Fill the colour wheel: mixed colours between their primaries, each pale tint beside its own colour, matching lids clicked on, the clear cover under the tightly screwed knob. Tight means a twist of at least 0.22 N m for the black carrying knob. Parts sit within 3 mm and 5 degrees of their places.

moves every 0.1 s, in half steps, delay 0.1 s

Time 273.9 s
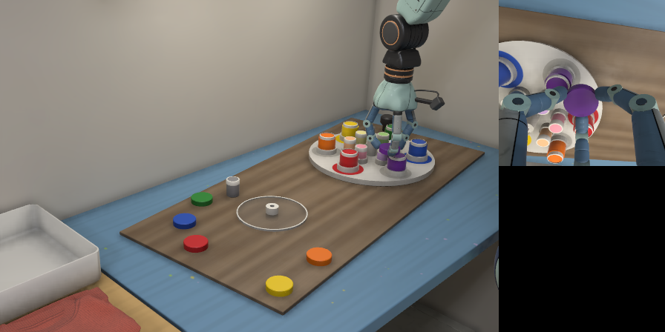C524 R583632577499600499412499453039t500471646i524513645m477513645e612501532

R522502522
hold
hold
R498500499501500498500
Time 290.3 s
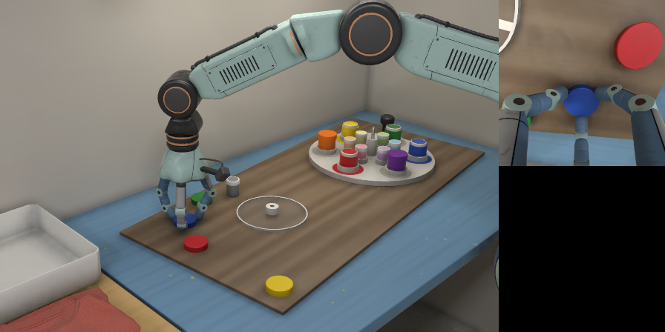C524 R473651527500600500412500452039t500472646i524513646m476513646e552557515

R529440515500502500500
R553444532500504500500
R575460547500506500500
R586480551
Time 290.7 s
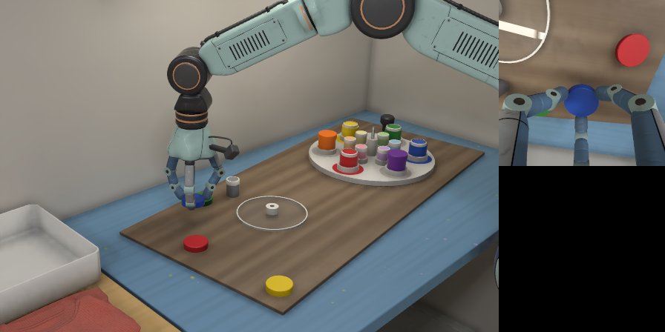C524 R479640531499600500411499453039t500472646i524513646m476513646e558544517

R591488554501504498500
R591488554501504498500
R591488554499504497500
R593488555499504497500
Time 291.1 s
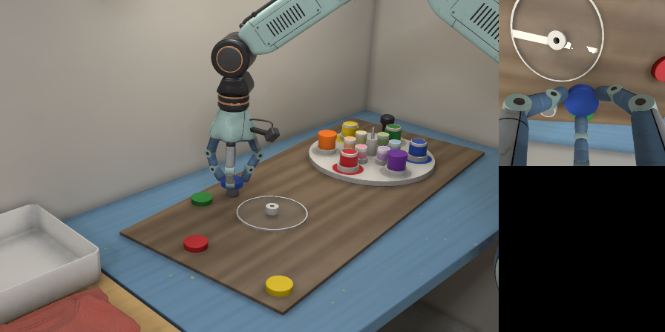C524 R498636542499600500410499456039t500472646i524513646m476513646e570527523

R591488554501504498500
R590488551500504500500
R592488553500506500500i480490491m520491491
R591488554
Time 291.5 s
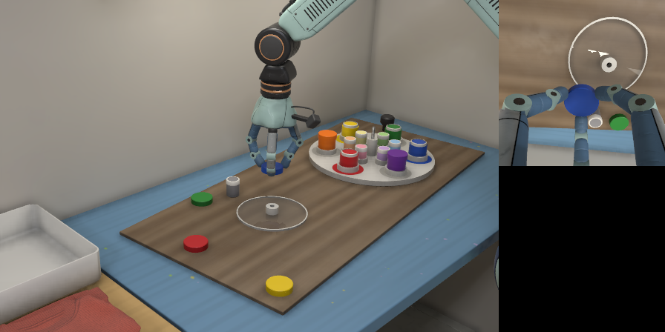C524 R519633554499600500409499459039t500472646i524513646m476513646e582517527

R593490555499504497500
R593492555499504497500
R593496555501504498500
R591500554501504498500
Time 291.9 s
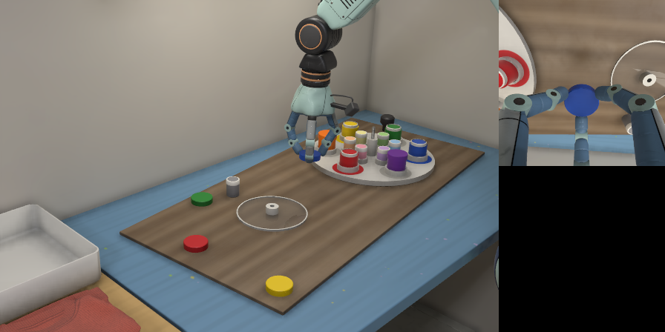C524 R540631565499600499407499462039t500472646i524513646m476513646e593510531

R589502553501504498500
R591502554501504498500
R593502555501506498500
R593502555
